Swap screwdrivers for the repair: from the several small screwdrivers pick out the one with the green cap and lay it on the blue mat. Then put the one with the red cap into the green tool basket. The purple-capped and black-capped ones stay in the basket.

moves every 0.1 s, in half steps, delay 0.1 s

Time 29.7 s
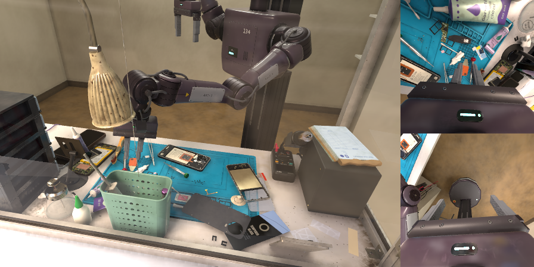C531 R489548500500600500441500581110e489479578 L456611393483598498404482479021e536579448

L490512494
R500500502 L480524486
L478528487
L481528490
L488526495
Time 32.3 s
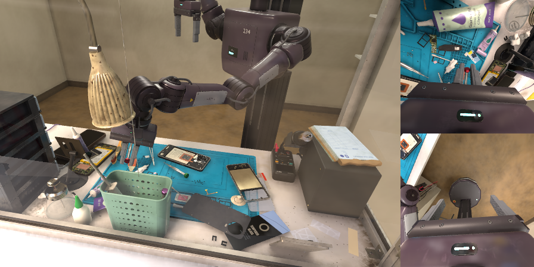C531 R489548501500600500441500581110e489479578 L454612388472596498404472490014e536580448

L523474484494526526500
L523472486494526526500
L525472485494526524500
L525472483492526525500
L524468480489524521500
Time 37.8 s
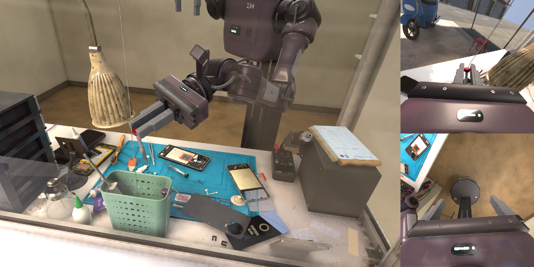C531 R490525500500600500441500581110e489456578 L474558344428529438431480570014e568577440

hold
hold
hold
L505514488496494501500e515500492
L508534475490486502500e532502486
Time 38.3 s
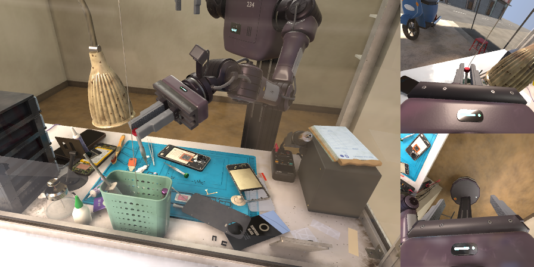C531 R490524500500600500441500581110e488455578 L474558344428529438431480570014e568577440

R500498502 L511550479491480496500e537500484
L512556489494474491500e529496484
L509558494497472488500e513492486
L505554497497472488500e492490492
L502544500500474490500e482486492
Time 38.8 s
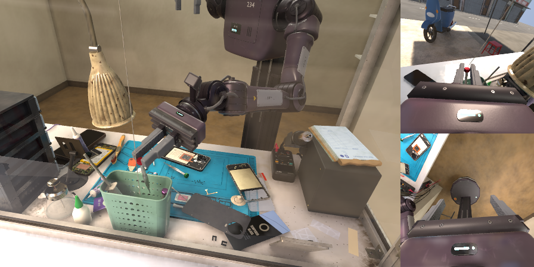C531 R490524500500600500441500581110e489455578 L476572338443529423418488556014e576577437

L501538504501474489500e475482490
L499532502502474491500
L497530503502476493500
L495528505502476493500
L496528507502476493500
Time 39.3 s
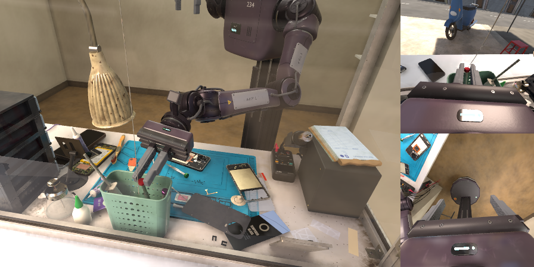C531 R489524500500600500441500581110e489455578 L476584338466533412406495535014e569573435

L498528507502480493500
L499524504501484496500
L501522504501488498500
L501518504500492498500
L501510504
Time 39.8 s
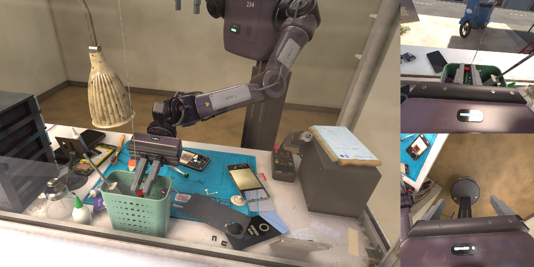C531 R489524500500600500441500581110e489455578 L475592338483536408402499517014e557568438

hold
hold
hold
hold
hold
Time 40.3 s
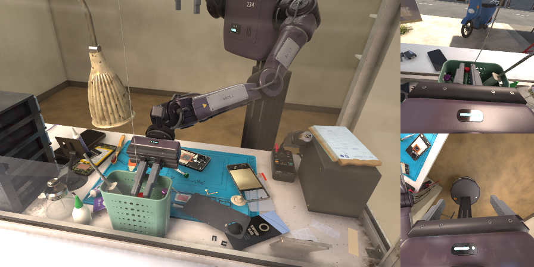C531 R489524500500600500441500581110e489455578 L475593339485536408401500516014e555567438

L502496501
hold
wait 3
L503496503500500500510
hold
hold
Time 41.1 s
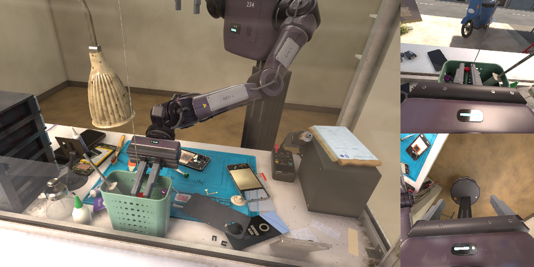C531 R489524500500600500441500581110e489455578 L475593338485536408401500516014e556567438

hold
hold
hold
hold
hold
L503488512
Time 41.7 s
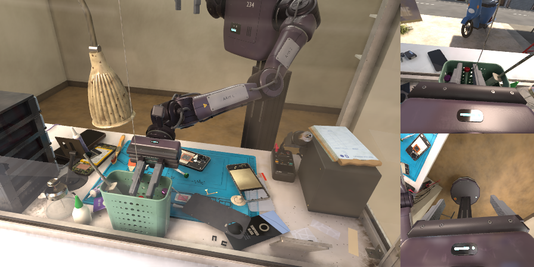C531 R489524500500600500441500581110e489455578 L475593338485536408401500516024e556567438

L507474527503500503500
L512468547507504511500
L516472564513512519500e568540499
L516476570513518519525e578542505
L511470569505526513500
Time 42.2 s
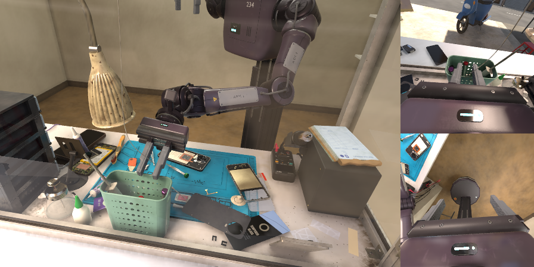C531 R489524501500600500441500581110e489455578 L477587350475541412403489522024e566574438

L506470556500526508536
L503476538497520505500
L499486521498512500500
L500494508
hold
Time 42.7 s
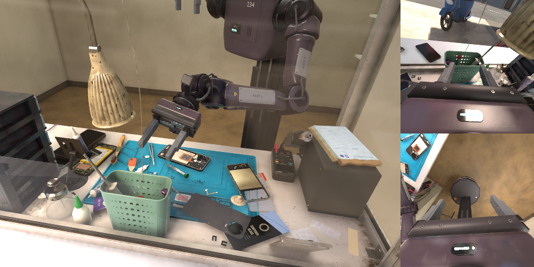C531 R490524500500600500441500581110e489455578 L478582361459539418409484538060e580581441

hold
hold
hold
hold
hold
